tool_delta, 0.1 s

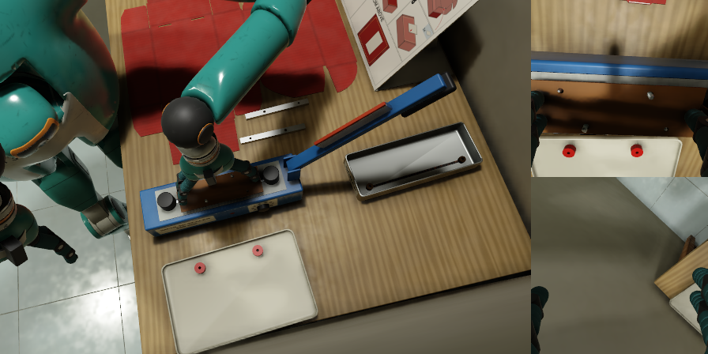R -361 546 50, -23 88 -42, 52 48 71, 126, tips 0 -75 146, 12 74 147, -12 74 147. L -123 731 253, 4 100 -5, 97 -2 25, 126, tips 0 70 147, 12 -75 146, -12 -75 146. Base. Camera 829, -4 94 34, 100 5 0

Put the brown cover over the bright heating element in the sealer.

R500500500 L500500505t500529484i500478487m500480489 B500500500
